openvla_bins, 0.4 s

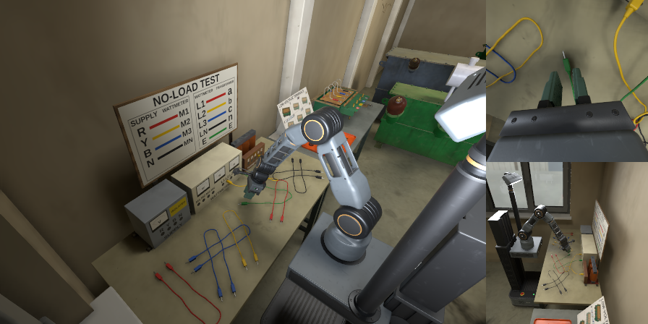R 25 149 1099, -39 72 57, -2 -63 78, 22. Base. Camera 872, 2 -78 -62

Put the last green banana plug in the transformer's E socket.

128 130 128 128 126 127 59 128 128 128
